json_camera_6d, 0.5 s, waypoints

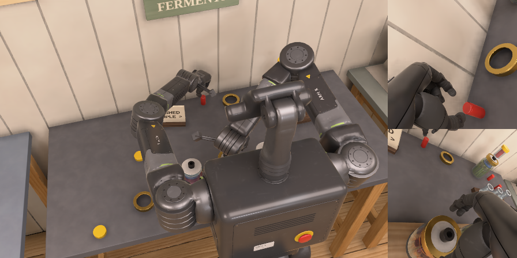R 120 83 1234, 4 65 76, 27 -74 62, 83, tips 15 -2 125, 24 96 126, 6 96 125, -10 41 65, -21 39 59. L 38 -161 1554, -2 44 90, -52 76 -39, 18, tips 15 -23 124, 16 -69 126, 7 -43 74, -10 -40 66, -21 -39 59. Base. Camera 1134, -5 -66 -75
{"right": {"position": [0.120, 0.083, 1.234], "rotation": [-0.962, -0.184, 0.203, 0.272, -0.739, 0.617], "gripper": 0.083, "thumb": [0.015, -0.002, 0.125], "index": [0.024, 0.096, 0.126], "middle": [0.006, 0.096, 0.125], "ring": [-0.010, 0.041, 0.065], "little": [-0.021, 0.039, 0.059]}, "left": {"position": [0.038, -0.161, 1.554], "rotation": [0.851, 0.476, -0.221, -0.524, 0.759, -0.386], "gripper": 0.018, "thumb": [0.015, -0.023, 0.124], "index": [0.016, -0.069, 0.126], "middle": [0.007, -0.043, 0.074], "ring": [-0.010, -0.040, 0.066], "little": [-0.021, -0.039, 0.059]}, "base": [0.000, 0.000, 0.000]}

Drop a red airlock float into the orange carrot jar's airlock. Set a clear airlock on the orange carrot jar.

{"right": {"position": [0.208, -0.004, 1.260], "rotation": [-0.998, 0.063, -0.002, -0.049, -0.756, 0.653], "gripper": 0.055, "thumb": [0.015, 0.012, 0.125], "index": [0.024, 0.080, 0.126], "middle": [0.006, 0.078, 0.125], "ring": [-0.010, 0.040, 0.066], "little": [-0.021, 0.039, 0.059]}, "left": {"position": [0.036, -0.160, 1.558], "rotation": [0.853, 0.476, -0.217, -0.522, 0.761, -0.385], "gripper": 0.018, "thumb": [0.015, -0.023, 0.124], "index": [0.015, -0.069, 0.126], "middle": [0.006, -0.043, 0.074], "ring": [-0.010, -0.041, 0.065], "little": [-0.021, -0.039, 0.058]}, "base": [0.000, 0.000, 0.000]}
